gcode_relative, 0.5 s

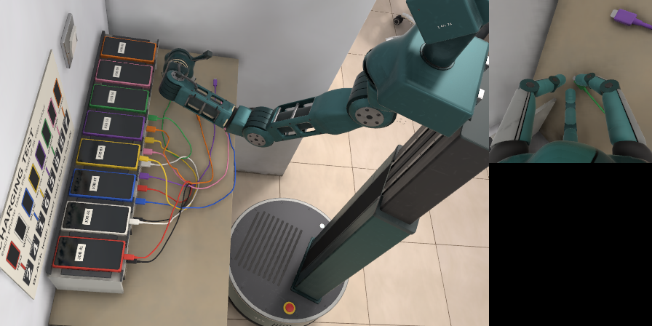R 617 -140 37, 18 -50 -85, -29 80 -53, 19, tips 0 -18 153, 15 9 153, -16 9 152. Base. Camera 205 733 1228, 7 -49 -87, -89 -41 17

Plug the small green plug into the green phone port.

G91 G1 X0.8 Y1.0 Z-12.1 A0.0 B0.0 C0.0 S18.9
